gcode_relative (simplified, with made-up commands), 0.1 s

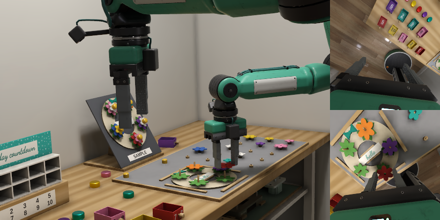R 352 -179 66, 0 -1 -100, -79 -61 0, 44. L 467 364 310, 0 0 -100, 0 -100 0, 110. Base. Camera 236 1246 483, 19 -96 -18, -98 -19 -4

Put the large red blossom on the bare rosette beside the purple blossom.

T1 G91 G1 X1.2 Y0.6 Z0.4 A0.3 B0.5 C-0.3 S41.1
